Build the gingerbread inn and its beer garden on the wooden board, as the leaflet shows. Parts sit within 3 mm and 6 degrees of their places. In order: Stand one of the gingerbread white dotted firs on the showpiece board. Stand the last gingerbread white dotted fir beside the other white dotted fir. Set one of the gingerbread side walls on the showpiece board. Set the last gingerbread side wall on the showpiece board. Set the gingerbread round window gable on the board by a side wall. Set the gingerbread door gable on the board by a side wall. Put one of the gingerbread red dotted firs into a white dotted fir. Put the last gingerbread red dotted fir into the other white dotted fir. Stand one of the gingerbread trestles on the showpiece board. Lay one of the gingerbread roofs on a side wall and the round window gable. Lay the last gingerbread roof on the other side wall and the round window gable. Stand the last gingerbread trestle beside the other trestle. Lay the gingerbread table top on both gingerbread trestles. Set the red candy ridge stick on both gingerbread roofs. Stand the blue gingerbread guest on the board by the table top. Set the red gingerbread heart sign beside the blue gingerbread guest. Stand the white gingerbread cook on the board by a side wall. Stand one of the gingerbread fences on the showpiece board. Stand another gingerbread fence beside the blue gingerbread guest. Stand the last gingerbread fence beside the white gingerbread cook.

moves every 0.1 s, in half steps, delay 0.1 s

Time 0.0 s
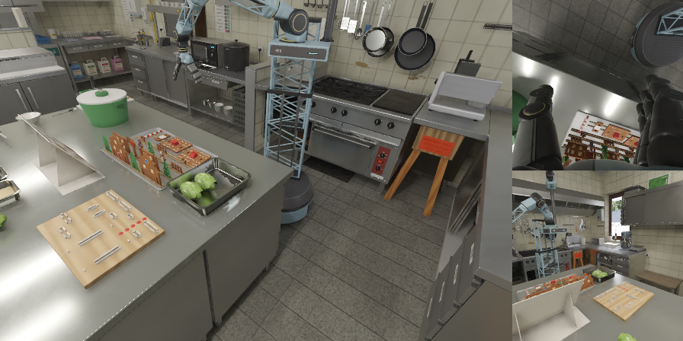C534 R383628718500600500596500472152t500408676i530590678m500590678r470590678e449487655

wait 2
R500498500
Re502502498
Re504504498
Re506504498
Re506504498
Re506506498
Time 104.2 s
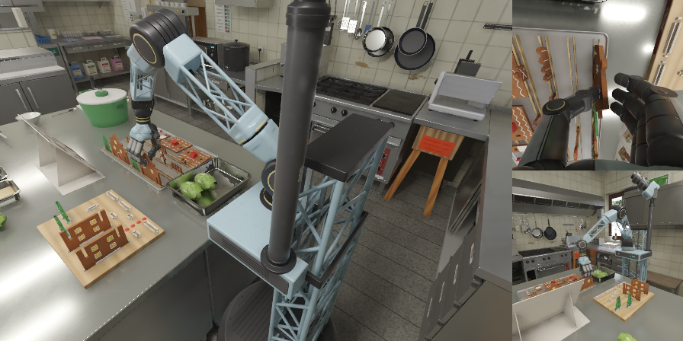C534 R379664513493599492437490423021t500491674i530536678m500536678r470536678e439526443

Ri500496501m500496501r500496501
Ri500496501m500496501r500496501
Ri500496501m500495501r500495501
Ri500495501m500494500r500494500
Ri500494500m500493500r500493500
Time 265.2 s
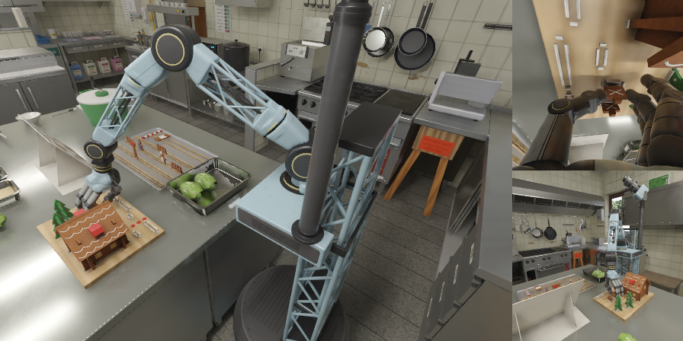C534 R352683453477597499442485420034t500503669i530582678m500560678r470583678e448533450

R500496498504500500500
R502494498506500498500
R504492496508500498500
R504492496508498498500
R502498496508498498500
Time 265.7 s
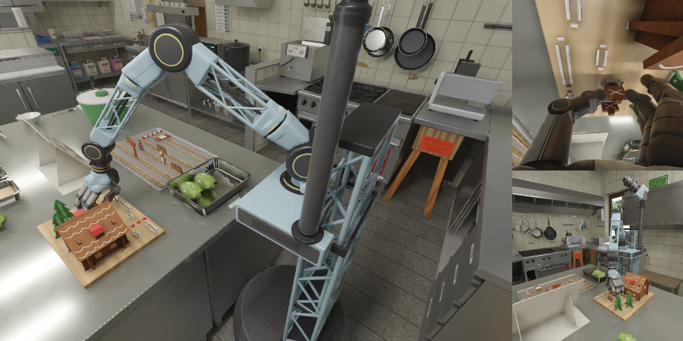C534 R352682452478597503442489419034t500503669i530582678m500560678r470583678e448532446

R502504496506500498500
R502510498
R502512500
hold
R500502500
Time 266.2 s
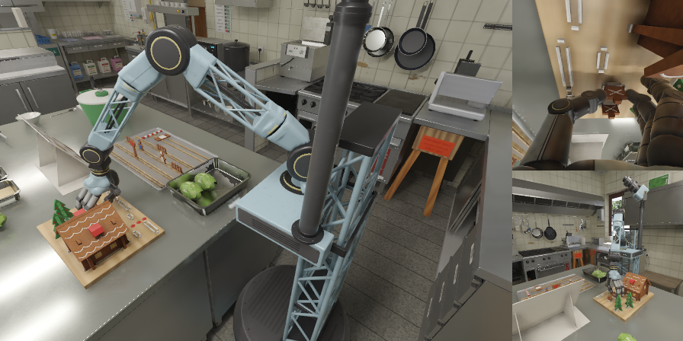C534 R352684452479598506442493419033t500504669i530582678m500560678r470583678e447533441

hold
hold
hold
R500504498502500498500
R500506498504502498500
hold
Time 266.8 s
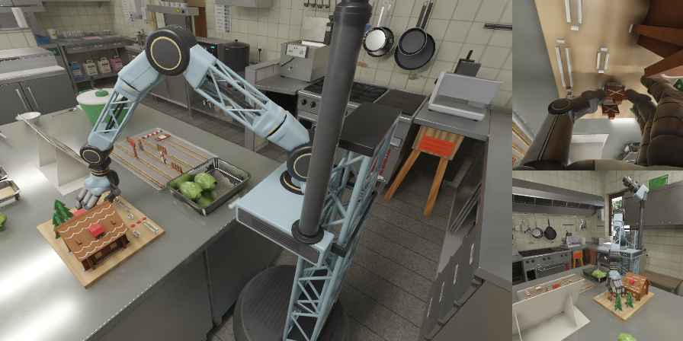C534 R352684452479598506442493419033t500504669i530582678m500560678r470583678e447533441

hold
R502498500
hold
Rt500494500m500507500
Rm500510499
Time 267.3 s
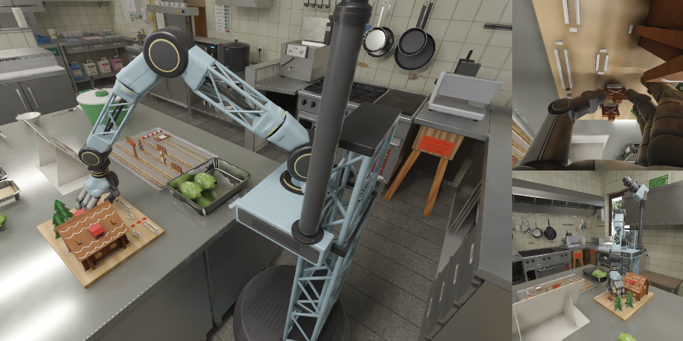C534 R352685451480598508441494420034t500503669i530582678m500560678r470583678e446533439

Rt500494500m500510499
Rt500497500m500508499
Rt500501500m500504500
hold
hold
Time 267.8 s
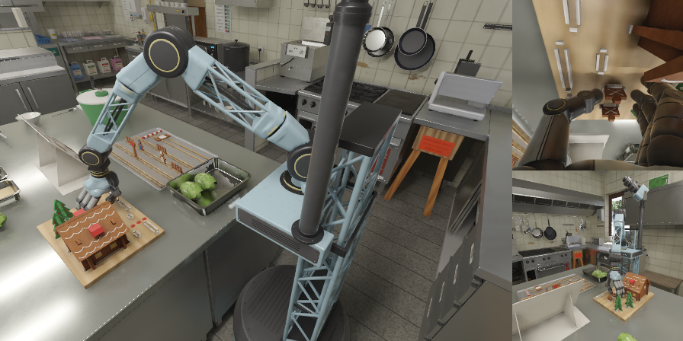C534 R352685451480598508441494419051t500498669i530582678m500572678r470583678e446533439

hold
hold
hold
R500484500
R500466504e514480493
R503446516500504502500
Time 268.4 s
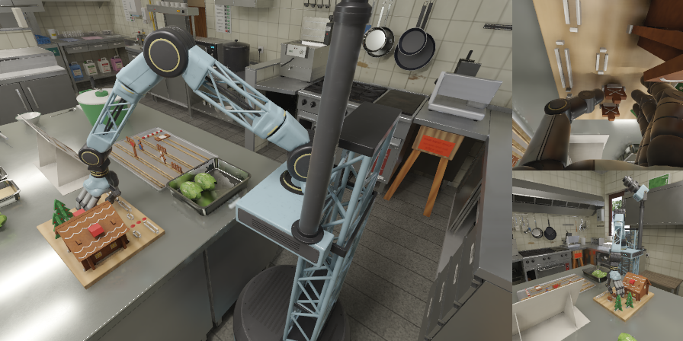C534 R352684451480598508441494419050t500499669i530582678m500573678r470583678e447533439

R503438532498510502500
R507450566496518502500
R510474596494526502500
R510488608494530504500
R510490608496530504500
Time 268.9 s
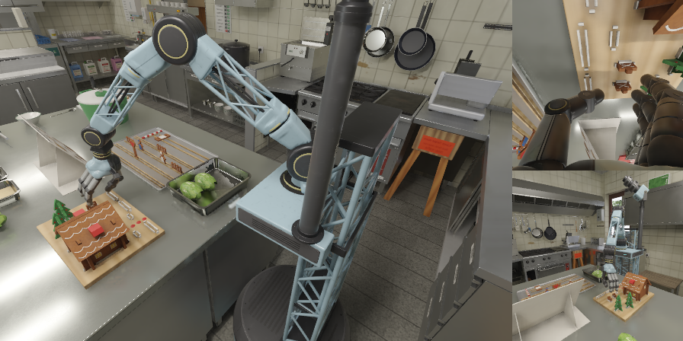C534 R354671465479597508431491428050t500500669i530582678m500573678r470583678e453526444

R510490608496530504500
R510492608494530504500
R512494610494530504500
R512492608496530504500
R510490606496530504500
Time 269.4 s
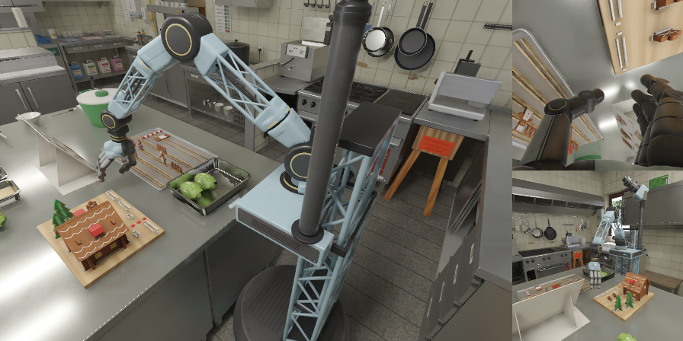C534 R356669495478597510414485451050t500500669i530582678m500573678r470583678e455526458

R512490608496530504500
R512492610494530504500
R512492608494530504500e502518542
R512492608496530504500
R512490606496528504500
